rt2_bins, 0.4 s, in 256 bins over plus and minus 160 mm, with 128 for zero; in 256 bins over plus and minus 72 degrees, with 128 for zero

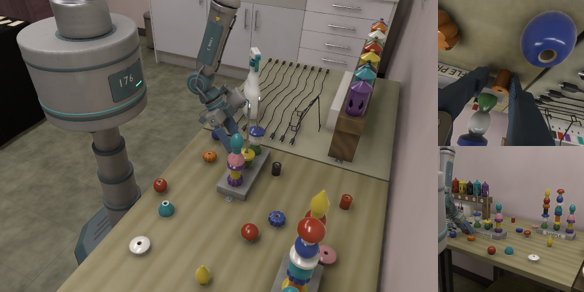R 474 154 22, 57 1 -82, -3 100 -1, 42. Base. Camera 829 -688 731, -36 69 -62, 89 46 0

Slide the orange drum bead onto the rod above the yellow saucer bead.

0 128 128 128 128 128 128 250 128 128 128
